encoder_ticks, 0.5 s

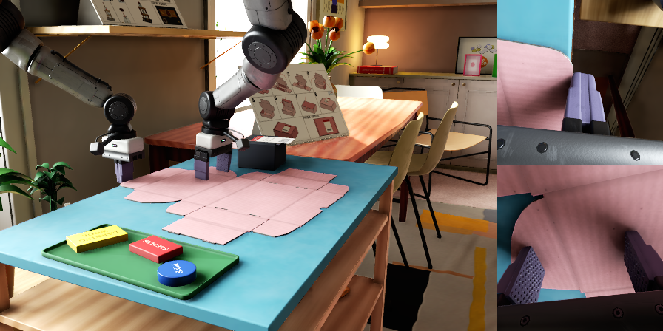R joints 35 13 -68 56 44 -61 -29, 488 -98 16, 3 9 -100, -94 34 0, 85. L joints 43 22 -100 75 49 -57 50, 394 105 12, 0 0 -100, 34 94 0, 0. Torso joints 553. Base. Camera -698 -441 341, 95 20 -25, 20 -98 0
2441,2199,1274,2684,2547,1359,1722,85,2542,2293,907,2899,2603,1404,2621,0,553,0,0,2048

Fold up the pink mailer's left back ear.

2437,2196,1277,2668,2553,1376,1710,85,2573,2307,906,2996,2598,1341,2677,0,552,0,0,2048
